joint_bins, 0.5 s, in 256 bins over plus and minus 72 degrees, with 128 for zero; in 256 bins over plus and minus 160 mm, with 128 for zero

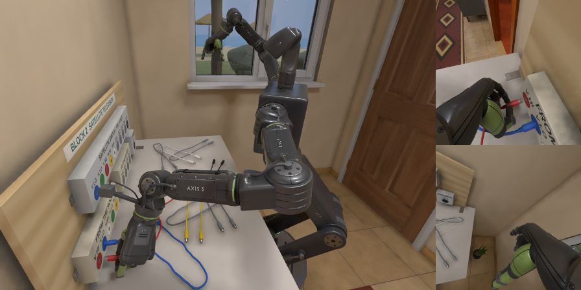R joints 143 53 -95 93 -80 98 -139, 430 -271 457, 0 0 -100, 100 0 0, 72, tips 15 -12 123, 15 105 124, 6 44 75, -10 40 66, -21 39 60. L joints 95 108 -104 103 58 -70 141, 323 657 65, 60 -1 -80, 49 -78 38, 1, tips 18 -35 106, 19 -57 108, 6 -45 62, -10 -43 56, -22 -42 51. Torso joints 376. Base. Camera -17 920 574, 28 -85 -45, -94 -33 3

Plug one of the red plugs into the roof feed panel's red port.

128 128 128 128 128 128 128 191 128 128 128 128 128 128 128 128 128 128 128 128 128 128 128 128 128 128 128 128 128 129 0 128 128 128 128 128 128 128 128 128 128 128 128 128 128 128 128 128 128 128
